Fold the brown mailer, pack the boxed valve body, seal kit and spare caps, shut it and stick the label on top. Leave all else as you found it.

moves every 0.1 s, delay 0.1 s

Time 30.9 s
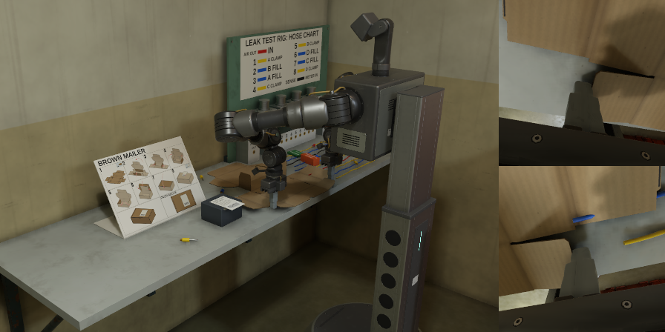C520 R595728827500600500567500574000e617628875 L527728751500600500567500574000e483634716

R489479487493500507500 L512479513508500493500
R487482484489500510500 L514482515511500490500
R484487481486499512500 L517486518513500488500
R480490477485499513500 L520489522514499487500
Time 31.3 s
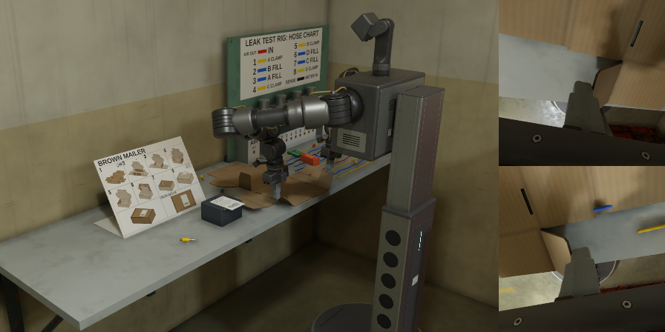C520 R591719821489599489567515573000e621624878 L531719756511599512567484573000e481630712

R477494476490500509500 L521494525509499492500
R474501473499500501500 L524502527501500499500
R474510473504500496500 L525511528496500504500
R476518476505500495500e447507469 L522519525495500505500
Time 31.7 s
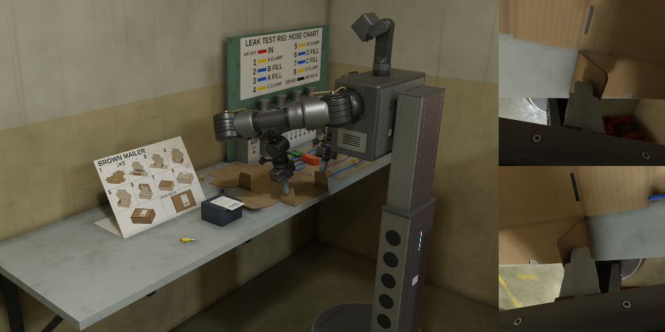C520 R581718810482596481564526572000e621628877 L541718767518596520565473571000e482634713

R481523479504500497500e460512472 L519522521497500503500
R487522484502500499500 L515522515499500501500
R492517489 L510517509
R496508495 L505508504
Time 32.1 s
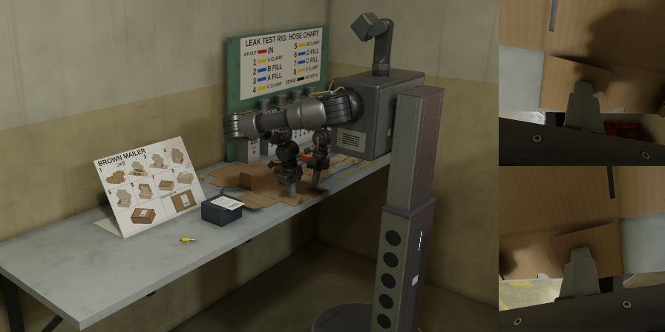C520 R573728802486598485566520573000e604633866 L549728775514598515566479573000e489640732

hold
hold
R507485508 L494485494e493485495
R514469516500500500500 L487470486500500500500
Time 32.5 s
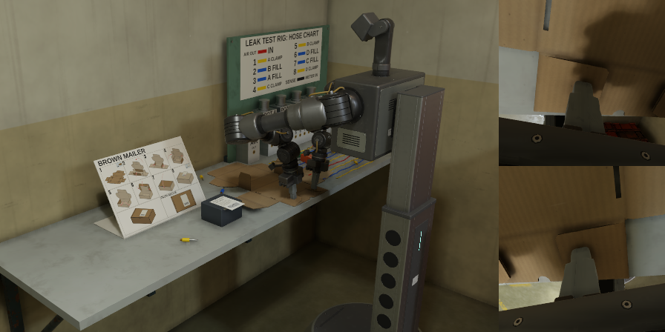C520 R573728802486598485566520573000e603635864 L549728775514598515566479573000e491642733

R519462521503500497500 L482465480498500502500
R520463521507500494540 L481465478495499505540
R511465519511500492540 L483466480491495508540e500454518
R497470513512500491540 L486470484488490509540e510445534
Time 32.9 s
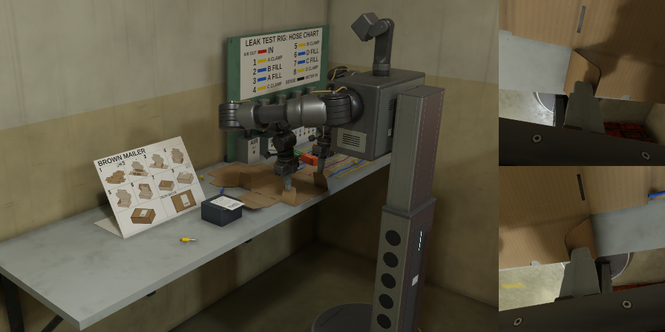C520 R581712811491599492567512574000e606620869 L541713767509599511565486574003e485628729

R475482504510500496540 L492478491490479506540e513449532
R456495496508500502540 L498487497494469503540e511469521
R448507491507500505540 L501494500497463501540e507487512
R449515490507500506540 L502497500499461500536e504493507
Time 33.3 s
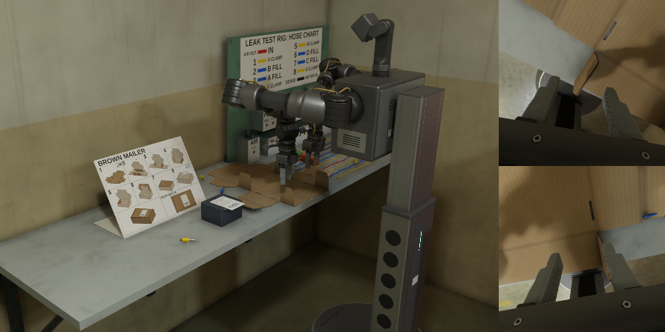C520 R568707812494600505567500574057e593610859 L539705764500600501535499594061e489610740

R452524489508500507536 L503499501500459500500
R458529490508500507500 L504501502500459500500
R475519494505500505500 L503502502500460500500
R492506499 L502503501500460500500
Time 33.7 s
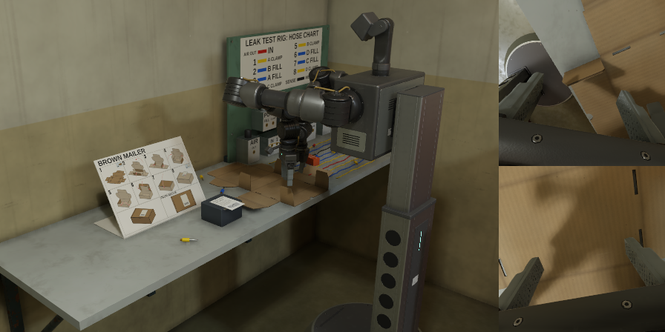C520 R549717807486598516567498574100e581617844 L540705764500600501475499597090e491608743

L502503501500460500500
L502504501500462500500
L501503500500477500500
hold
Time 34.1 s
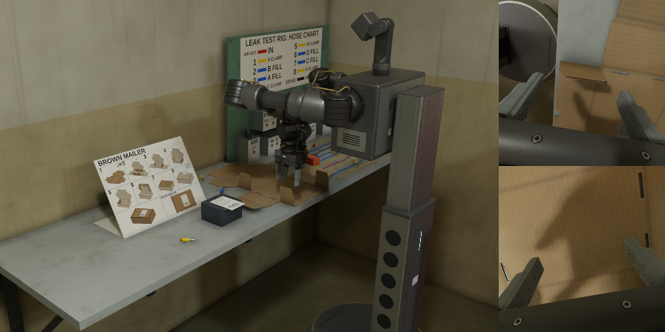C520 R548717807485597516567498574100e580618843 L541707765500600501427499569090e491611744

L500500499500499500500
hold
hold
R500500500
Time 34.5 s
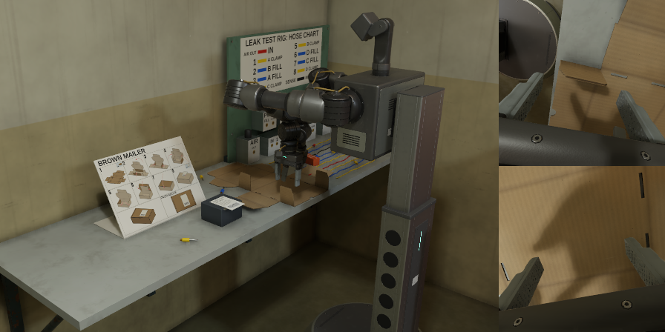C520 R548717807484597516567498574100e580618843 L541707765500600501426499567090e491611744

hold
R500506499 L500504500
R500516499 L499513499e500508501
R500522499e498515494 L499519499500501500500
R500521499500501500500 L499521500
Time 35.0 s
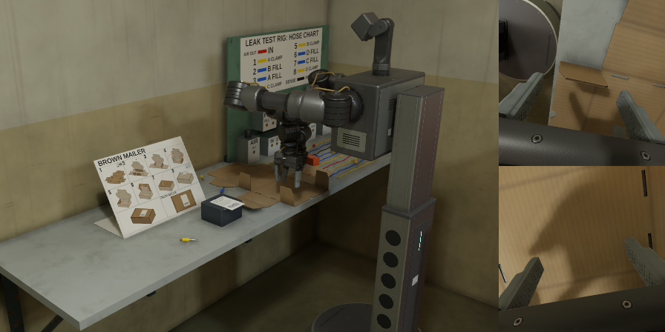C520 R548720807485597516567498574100e580621842 L541709764499600500426499567090e491613744

R500516499 L499520500
R500512499 L500521499
R500508500 L499515500500500500500
R501507500 L499507501
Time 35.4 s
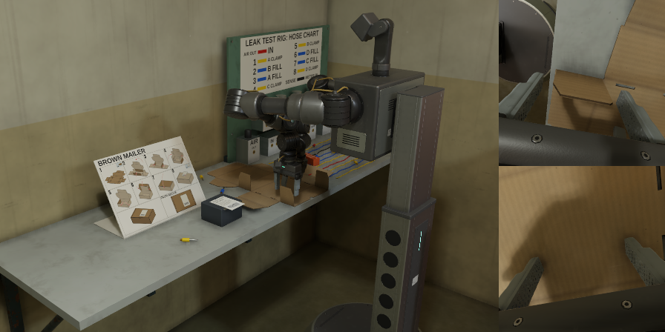C520 R548728807485597517568498573100e580626841 L540718764500600500426499568090e491621743

R500506500 L499501502
R500506500 L499499502
R500508500 L497499503
R500510500 L495499505
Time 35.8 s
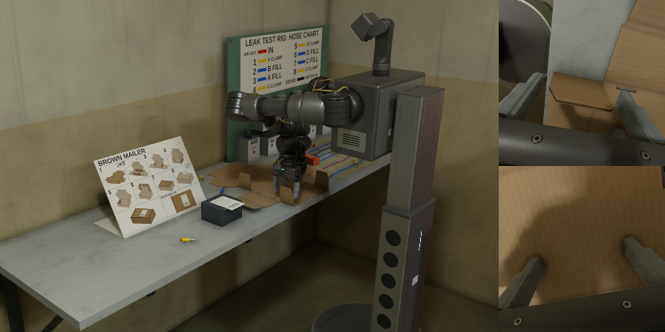C520 R548730807484597516568499574099e580628841 L540720765500600500426500568090e491622743

R500511500 L491495507
L488489510
L485484513
L480483517
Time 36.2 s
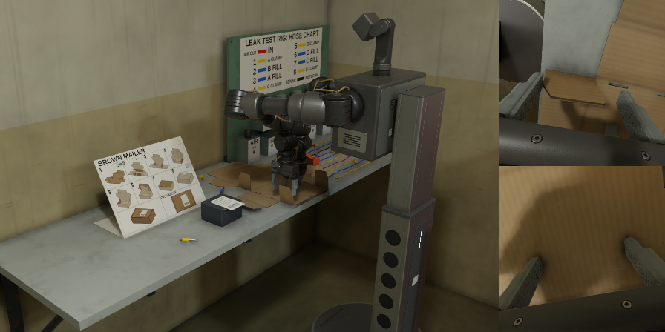C520 R548730807483597516568500573099e581628841 L537717767500600500426500568090e490619742

L476486521
L473490524
L471495526
L470501526e500494501
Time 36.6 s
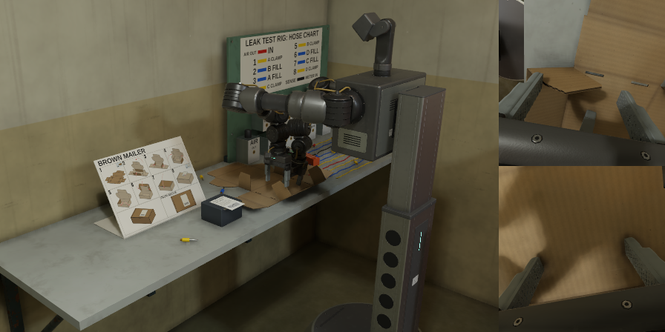C520 R548730807483597516568500573099e581628841 L530711775501600499426501568091e489613740

L473507524
L475512522
L480513517
hold
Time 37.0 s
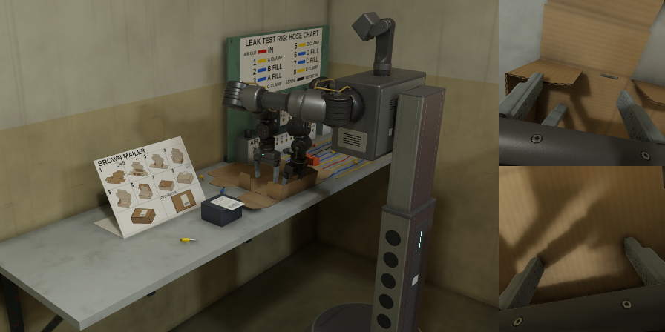C520 R548730807483597516568500573099e581628841 L519711784501600499426501568090e489612741

hold
hold
R499512501503500501500
R498512501506500504500
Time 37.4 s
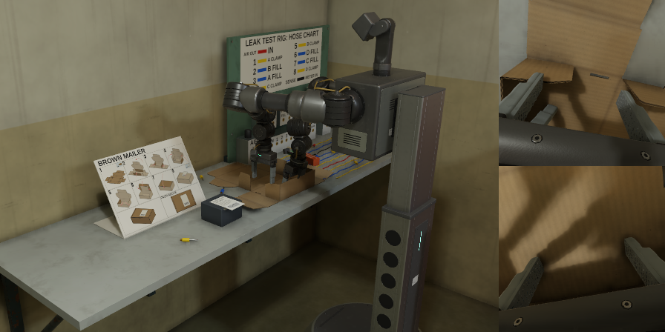C520 R548730807483597516568500573099e581628841 L517713786500600500426500568090e490613742

R498512501508500505500
R498512501507500505500
R498512501507500505500
R498512501507500505500 L496502503
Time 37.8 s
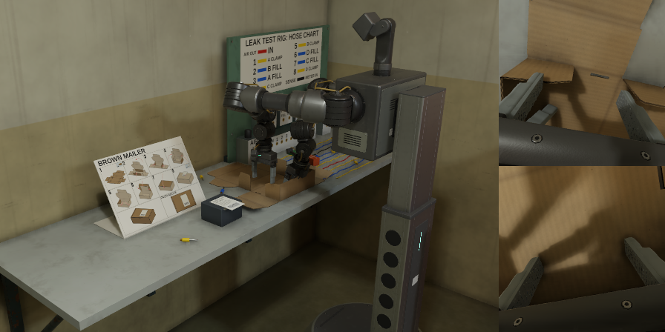C520 R548730807474594524568500573099e579629838 L517713786500600500426500568090e490613741

R498513501505500503500 L488488509
R498513501 L481475515
L475478521
L469491527e507491511
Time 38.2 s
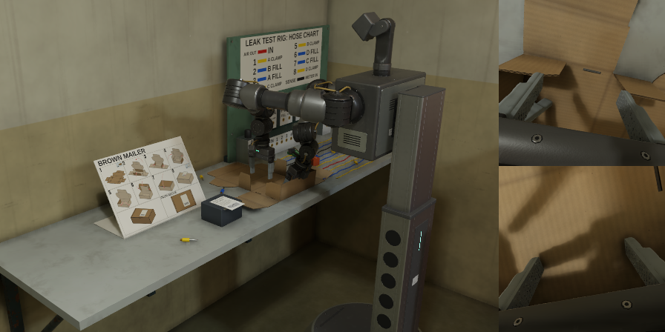C520 R548730807470591528568500573100e578630836 L514707789500600500426500568090e490609741

L465502532500499500500e511498518
L464508532
L472518524
L482527515
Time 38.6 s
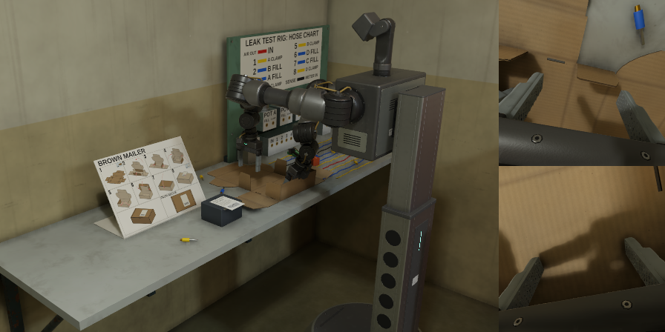C520 R548730807470591528568500573100e578630836 L500705801500600500426500567090e494608748

L491535506
L497537502
L500525499
L501509499
